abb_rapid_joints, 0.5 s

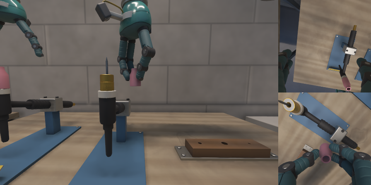R joints 128 51 -74 103 -71 95 -127, 450 -46 183, 1 -1 -100, 88 47 0, 18, tips 0 -18 145, 12 17 146, -12 18 146. L joints 127 70 -76 68 -77 109 -61, 582 314 257, 0 0 -100, 0 -100 0, 126, tips 0 75 145, 12 -74 147, -12 -74 147. Torso joints 393. Base. Camera 188 -14 162, 98 -15 -9, -15 -99 0
T_ROB_R: MoveAbsJ [127.5,51.3,-73.7,102.9,-71.3,95.4,-126.7], vmax, fine, tool0;
T_ROB_R: g_MoveTo 17.7;
T_ROB_R: Set_thumb [0.0,-17.6,145.0];
T_ROB_R: Set_index [11.5,16.7,145.9];
T_ROB_R: Set_middle [-11.5,17.7,146.4];
T_ROB_L: MoveAbsJ [127.1,70.3,-76.0,68.2,-76.6,108.5,-61.3], vmax, fine, tool0;
T_ROB_L: g_MoveTo 126.1;
T_ROB_L: Set_thumb [0.0,75.1,145.4];
T_ROB_L: Set_index [11.5,-74.1,146.5];
T_ROB_L: Set_middle [-11.5,-74.1,146.5];
Set_torso [392.5];
Set_base [0.0,0.0,0.0];

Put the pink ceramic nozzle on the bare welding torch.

T_ROB_R: MoveAbsJ [132.2,44.7,-65.5,106.6,-64.9,100.5,-151.8], vmax, fine, tool0;
T_ROB_R: g_MoveTo 3.1;
T_ROB_R: Set_thumb [0.0,-7.9,141.2];
T_ROB_R: Set_index [11.5,9.2,143.1];
T_ROB_R: Set_middle [-11.5,8.9,143.4];
T_ROB_L: MoveAbsJ [127.3,70.3,-75.9,68.1,-76.7,108.6,-61.3], vmax, fine, tool0;
Set_base [-0.1,-0.1,0.0];
